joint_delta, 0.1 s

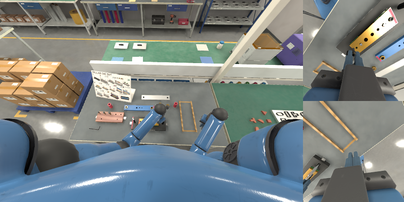R joints 35 -9 121 0 -111 0, 317 -382 177, 1 0 -100, -57 -82 0, 5. L joints -43 6 95 0 -102 166, 367 -54 131, 0 0 -100, 84 55 0, 10. Torso joints 839. Base. Head 0 60. Camera 97 -1 928, 50 0 -87, 0 -100 0

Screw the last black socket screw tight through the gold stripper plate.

R500500500500500500503 L497499492503511517490 B500500500
